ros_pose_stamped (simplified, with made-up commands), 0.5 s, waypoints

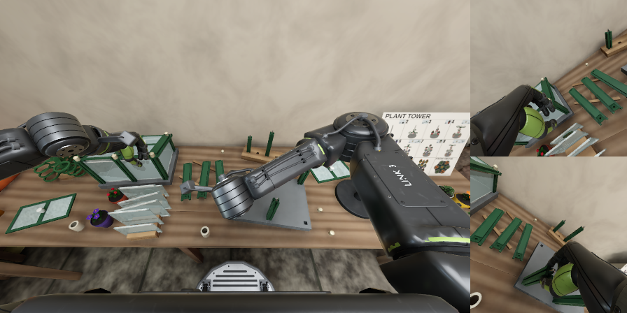R 344 8 181, 0 1 -100, 99 -16 0, 7, tips 15 31 124, 16 59 125, 7 45 63, -10 43 56, -22 41 51. L 421 302 264, 0 0 -100, -100 0 0, 12, tips 15 -33 124, 24 -61 125, 6 -60 125, -10 -40 66, -21 -39 59. Base. Head 0 49. Camera 100 2 648, 66 0 -75, 0 -100 0
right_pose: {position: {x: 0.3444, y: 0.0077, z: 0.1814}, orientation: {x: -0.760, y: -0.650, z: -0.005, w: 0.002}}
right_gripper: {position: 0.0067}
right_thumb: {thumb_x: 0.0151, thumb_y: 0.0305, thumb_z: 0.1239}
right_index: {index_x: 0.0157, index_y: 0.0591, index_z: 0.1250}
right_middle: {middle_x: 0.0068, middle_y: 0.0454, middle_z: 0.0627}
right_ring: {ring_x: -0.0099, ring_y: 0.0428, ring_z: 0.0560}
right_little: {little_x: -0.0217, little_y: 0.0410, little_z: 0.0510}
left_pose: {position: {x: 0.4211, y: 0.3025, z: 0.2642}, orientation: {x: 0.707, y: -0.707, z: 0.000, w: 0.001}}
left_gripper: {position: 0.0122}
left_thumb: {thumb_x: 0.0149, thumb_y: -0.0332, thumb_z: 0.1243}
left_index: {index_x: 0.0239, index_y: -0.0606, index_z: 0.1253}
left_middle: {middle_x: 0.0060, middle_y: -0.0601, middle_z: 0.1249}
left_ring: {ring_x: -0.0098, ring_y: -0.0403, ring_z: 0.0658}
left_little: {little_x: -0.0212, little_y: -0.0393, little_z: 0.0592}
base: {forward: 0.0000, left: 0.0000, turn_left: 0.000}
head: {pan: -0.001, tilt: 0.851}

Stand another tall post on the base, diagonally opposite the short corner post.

right_pose: {position: {x: 0.3445, y: 0.0068, z: 0.1683}, orientation: {x: -0.760, y: -0.650, z: -0.004, w: 0.003}}
right_gripper: {position: 0.0000}
right_thumb: {thumb_x: 0.0202, thumb_y: 0.0659, thumb_z: 0.1078}
right_index: {index_x: 0.0227, index_y: 0.0270, index_z: 0.1080}
right_middle: {middle_x: 0.0068, middle_y: 0.0449, middle_z: 0.0630}
right_ring: {ring_x: -0.0100, ring_y: 0.0431, ring_z: 0.0559}
right_little: {little_x: -0.0217, little_y: 0.0421, little_z: 0.0510}
left_pose: {position: {x: 0.4212, y: 0.3025, z: 0.2640}, orientation: {x: 0.707, y: -0.707, z: 0.000, w: 0.000}}
left_gripper: {position: 0.0120}
left_thumb: {thumb_x: 0.0148, thumb_y: -0.0327, thumb_z: 0.1240}
left_index: {index_x: 0.0237, index_y: -0.0601, index_z: 0.1253}
left_middle: {middle_x: 0.0068, middle_y: -0.0600, middle_z: 0.1250}
left_ring: {ring_x: -0.0102, ring_y: -0.0403, ring_z: 0.0658}
left_little: {little_x: -0.0210, little_y: -0.0393, little_z: 0.0597}
base: {forward: -0.0001, left: 0.0002, turn_left: 0.000}
